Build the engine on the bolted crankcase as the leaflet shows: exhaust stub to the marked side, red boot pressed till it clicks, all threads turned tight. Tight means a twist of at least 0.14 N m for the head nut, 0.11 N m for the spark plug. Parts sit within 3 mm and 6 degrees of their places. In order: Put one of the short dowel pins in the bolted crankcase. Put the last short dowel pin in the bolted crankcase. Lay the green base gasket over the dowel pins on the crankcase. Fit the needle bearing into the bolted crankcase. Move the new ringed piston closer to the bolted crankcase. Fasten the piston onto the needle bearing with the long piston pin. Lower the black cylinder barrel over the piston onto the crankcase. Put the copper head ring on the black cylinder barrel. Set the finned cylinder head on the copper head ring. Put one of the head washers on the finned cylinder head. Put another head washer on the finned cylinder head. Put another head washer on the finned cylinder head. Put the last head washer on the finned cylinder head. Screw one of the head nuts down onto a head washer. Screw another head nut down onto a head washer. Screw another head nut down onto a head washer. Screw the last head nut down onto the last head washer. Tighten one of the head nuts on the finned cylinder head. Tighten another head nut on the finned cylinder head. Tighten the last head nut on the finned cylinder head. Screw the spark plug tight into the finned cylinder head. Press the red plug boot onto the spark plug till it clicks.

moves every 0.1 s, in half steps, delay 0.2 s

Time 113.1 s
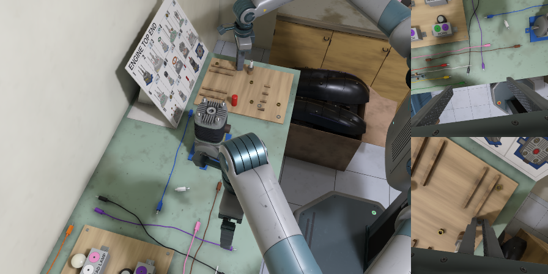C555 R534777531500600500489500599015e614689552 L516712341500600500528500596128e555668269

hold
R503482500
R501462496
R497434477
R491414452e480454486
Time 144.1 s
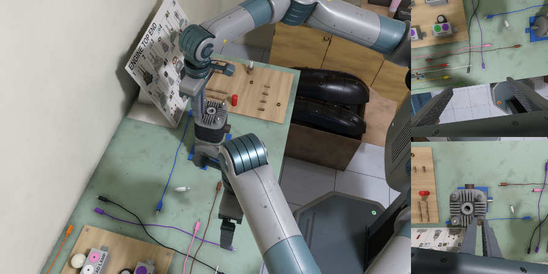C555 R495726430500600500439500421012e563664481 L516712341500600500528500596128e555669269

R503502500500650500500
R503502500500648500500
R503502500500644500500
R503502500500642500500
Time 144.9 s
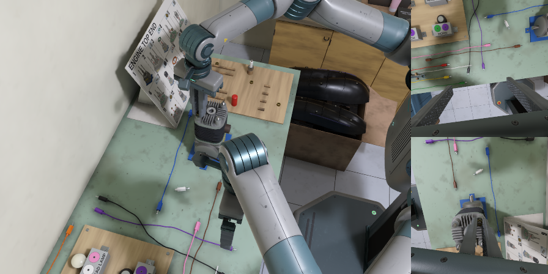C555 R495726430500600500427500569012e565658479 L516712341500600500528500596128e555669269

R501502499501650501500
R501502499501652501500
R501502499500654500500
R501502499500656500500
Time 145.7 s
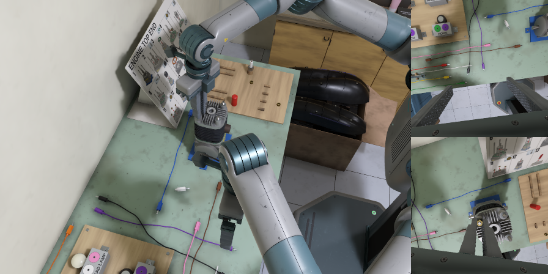C555 R495726430500600500579500561012e567651476 L516712341500600500528500596128e555669269

R500500500501658501500e506474469
R500500500501652501500
R501500501500614500500
R501500501500564500500
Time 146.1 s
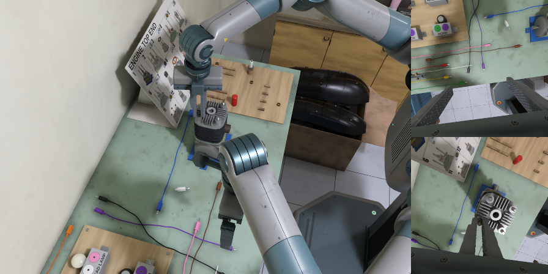C555 R495726430500600500597500476012e568647472 L516712341500600500528500596128e555668269

hold
hold
hold
hold
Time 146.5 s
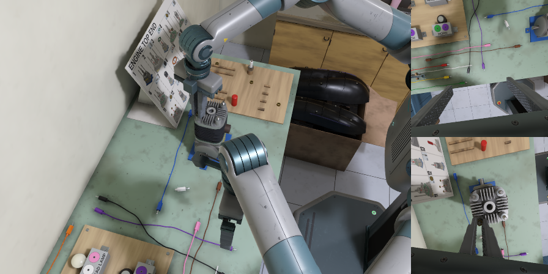C555 R495726430500600500580500441012e569645471 L516712341500600500528500596128e555668269

R503500500500466500510
R503500500500430500508
R503500500500390500500
R504498501500366500500
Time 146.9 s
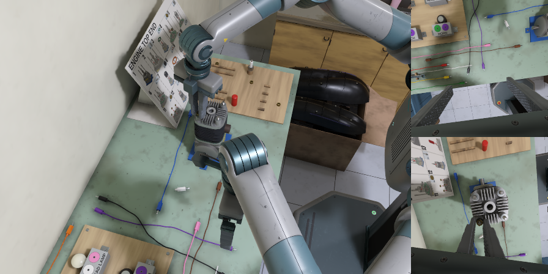C555 R495726430500600500588500453020e569646472 L516712341500600500528500596128e555668269

R506496503500350500500
R506498503500344500500
R503498503500342500500
R503500503500344500500
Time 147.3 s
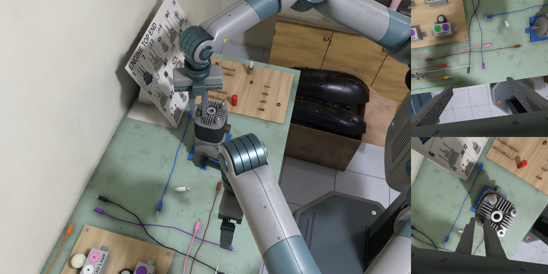C555 R495726430500600500598500519020e568649474 L516712341500600500528500596128e555668269

R503498503499346501500
R503498503499348501500e492526509
R503498503500348500500
R504498501500350500500
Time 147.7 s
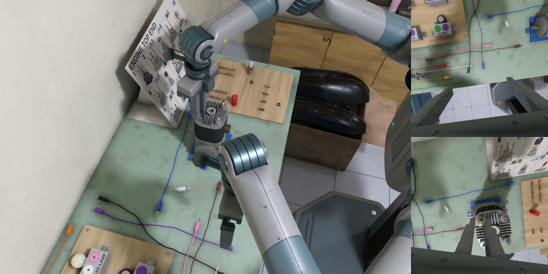C555 R495726430500600500537500593020e566655478 L516712341500600500528500596128e555668269

R504498501500350500500
R503498503500350500500
R501498501500350500500
R503500503500350500500
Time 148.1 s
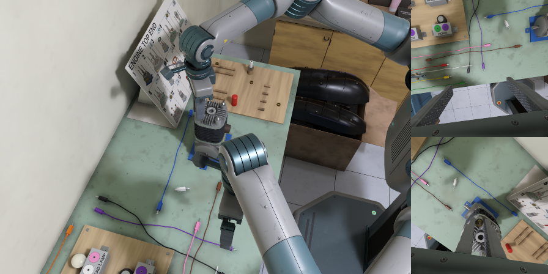C555 R495726430500600500454500589020e565659479 L516712341500600500528500596128e555669269

R503498500500350500500
R504498501500350500500e493518499
R503498500500350500500
R503498503500350500500
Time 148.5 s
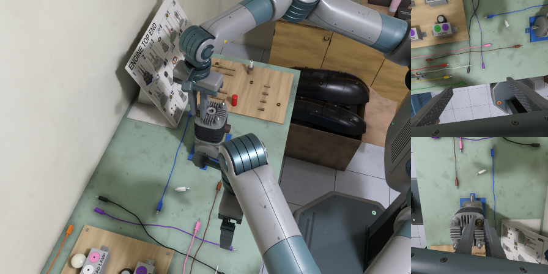C555 R495726430500600500403500523020e564662480 L516712341500600500528500596128e555669269

R504498501500350500500
R504498501500350500500
R503498500500350500500
R503498500500350500500
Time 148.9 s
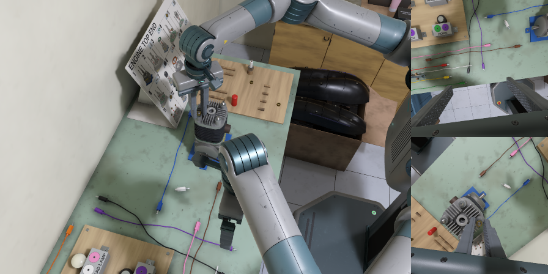C555 R495726430500600500418500442020e563665481 L516712341500600500528500596128e555668269

R504498501500364500500
R504500501500406500500
R503498503500452500480
R503498503500486500500
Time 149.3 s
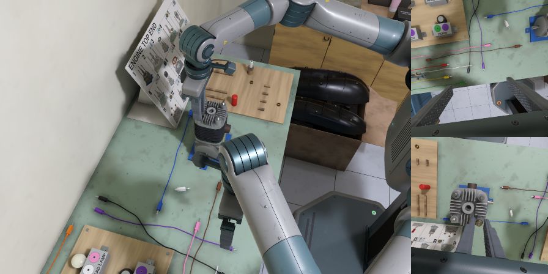C555 R495726430500600500482500402020e563667482 L516712341500600500528500596128e555668269

R503498500500510500500
R503498500500542500500
R503498500500578500500
R503498500500612500500e503488492
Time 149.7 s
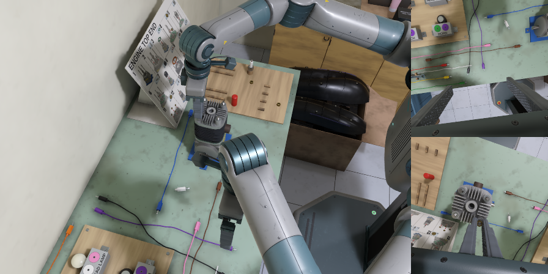C555 R495726430500600500481500402012e563667482 L516712341500600500528500596128e555668269

R503498500500632500500
R503498500500644500500
R503498500500648500500
R503498500500650500500
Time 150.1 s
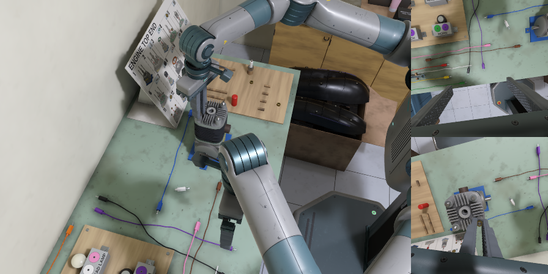C555 R495726430500600500423500436012e563665481 L516712341500600500528500596128e555669269

R503498500500650500500
R503498500500650500500e503484489
R503498500500650500500
R503498500500650500500
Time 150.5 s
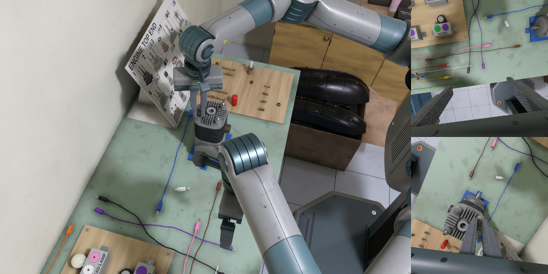C555 R495726430500600500401500516012e564663480 L516712341500600500528500596128e555669269

R503498500500650503500
R503498500500650503500
R503498500501650501500
R503498500500650500500
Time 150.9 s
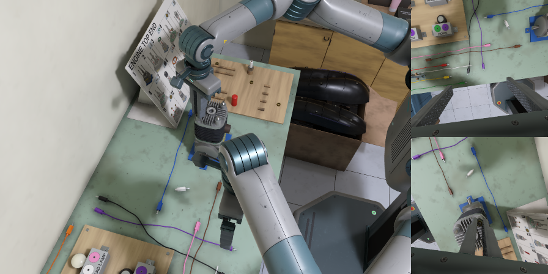C555 R495726430500600500447500585012e565659480 L516712341500600500528500596128e555669269

R503498500500650500500e504478482
R503498500500650500500
R503498500500650500500
R503498500500652500500
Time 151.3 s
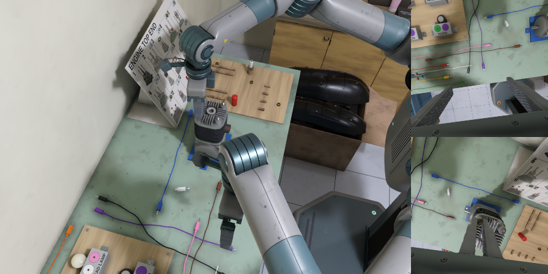C555 R495726430500600500529500596012e566655478 L516712341500600500528500596128e555668269

R501498501500654500500
R501498501500656500500
R501498501500656500500
R501498501500656500500
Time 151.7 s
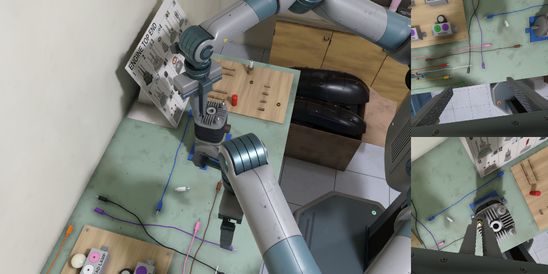C555 R495726430500600500592500539012e567651476 L516712341500600500528500596128e555668269

R503498500501658501500
R503496500501636501500e507476470
R503496500500588500500
R503496500500542500500
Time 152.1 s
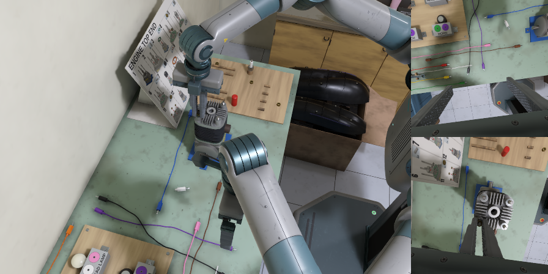C555 R495727430500600500589500455012e568647473 L516712341500600500528500596128e555669269

hold
hold
hold
R503496500500466500510
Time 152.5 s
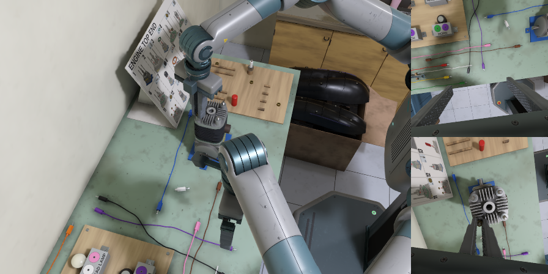C555 R495727430500600500579500439012e569646472 L516712341500600500528500596128e555669269

R503496500500430500508
R503496500500388500500
R503500503500364500500
R501500504500350500500
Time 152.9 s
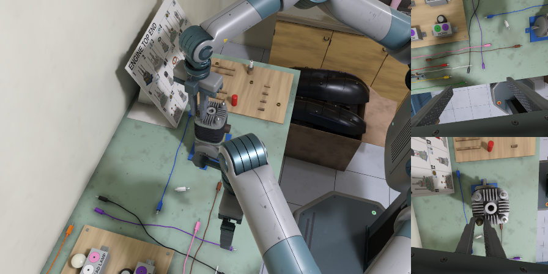C555 R495726429500600500594500465020e568647473 L516712341500600500528500596128e555669269

R501500504499346501500
R503498503499344501500
R504498501500342500500
R504496501500344500500e492526506
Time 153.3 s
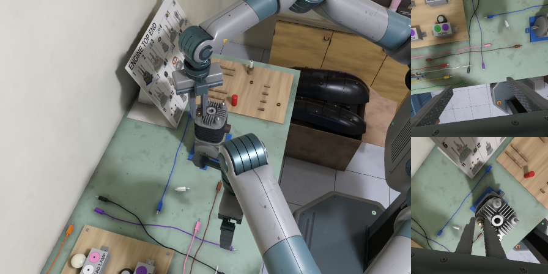C555 R495727430500600500587500549020e567652476 L516712341500600500528500596128e555669269

R504498501500348500500
R503498503499350501500
R504498501499350501500
R503500503500350500500
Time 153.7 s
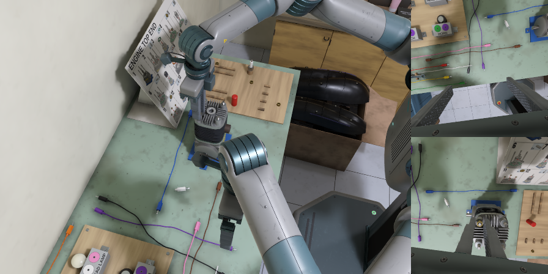C555 R495726430500600500518500598020e566656478 L516712341500600500528500596128e555668269

R501498501500350500500
R503498500500350500500
R503498500500350500500
R504498501500350500500
